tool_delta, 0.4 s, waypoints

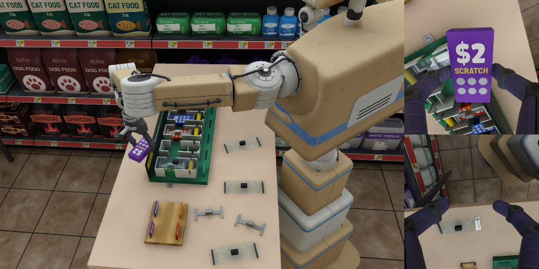R 357 874 1185, 0 100 -1, -24 0 -97, 54, tips 0 -36 146, 0 35 146. L -266 907 813, 2 100 -2, -86 3 50, 42, tips 0 30 146, 0 -29 146. Base. Camera 1051, -4 72 69, 100 6 0

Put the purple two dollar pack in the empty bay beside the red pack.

R500500500500500500501t500500500i500501500 L428467502502504586485t500483495i500524493 B500500500
